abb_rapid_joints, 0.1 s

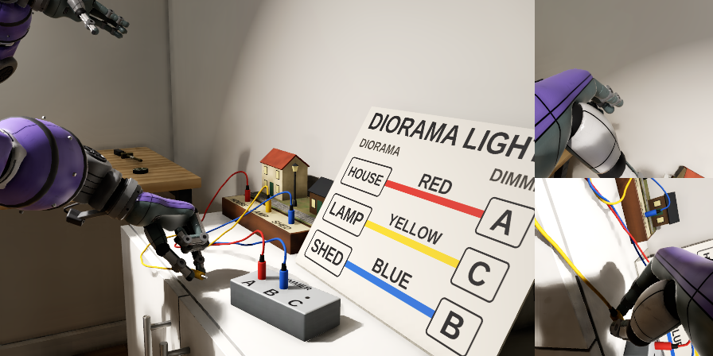R joints 76 84 -71 128 11 -59 43, 482 -391 831, 25 -55 -79, 95 30 9, 0, tips 15 35 124, 16 57 126, 6 43 69, -10 40 61. L joints 121 50 -45 130 54 -101 119, 518 139 1211, 59 -54 -60, -74 -66 -13, 96, tips 15 12 123, 21 -106 124, 4 -106 125, -13 -107 122. Torso joints 354. Base. Camera 163 -1159 1159, 49 84 -22, 86 -51 0
T_ROB_R: MoveAbsJ [76.1,84.4,-70.6,127.5,11.5,-59.1,43.1], vmax, fine, tool0;
T_ROB_R: g_MoveTo 0.0;
T_ROB_R: Set_thumb [14.9,35.1,124.4];
T_ROB_R: Set_index [16.3,56.7,126.0];
T_ROB_R: Set_middle [6.2,43.4,69.1];
T_ROB_R: Set_ring [-9.8,40.3,60.9];
T_ROB_L: MoveAbsJ [121.3,50.0,-45.4,130.4,53.7,-100.7,118.8], vmax, fine, tool0;
T_ROB_L: g_MoveTo 96.0;
T_ROB_L: Set_thumb [15.1,12.0,123.1];
T_ROB_L: Set_index [21.1,-105.6,124.2];
T_ROB_L: Set_middle [4.0,-106.2,125.3];
T_ROB_L: Set_ring [-12.6,-106.9,121.5];
Set_torso [354.5];
Set_base [0.0,0.0,0.0];

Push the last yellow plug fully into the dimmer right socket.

T_ROB_R: MoveAbsJ [77.5,89.5,-68.4,125.5,16.0,-52.1,40.3], vmax, fine, tool0;
T_ROB_R: Set_thumb [14.9,40.1,122.5];
T_ROB_R: Set_index [16.3,51.7,124.0];
T_ROB_R: Set_middle [6.3,43.4,66.1];
T_ROB_R: Set_ring [-9.8,41.3,58.9];
Set_base [0.0,-0.2,0.0];
